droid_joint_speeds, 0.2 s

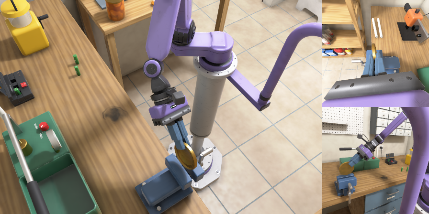R joints 35 -74 10 128 86 33 47, 339 264 205, 7 77 -64, 98 7 19, 7. Camera 572 535 910, -29 -47 -83, -85 53 -1

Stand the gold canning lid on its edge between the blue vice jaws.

[-0.27, 0.29, 0.02, -0.24, -0.89, 0.12, 1.36, 1.00]
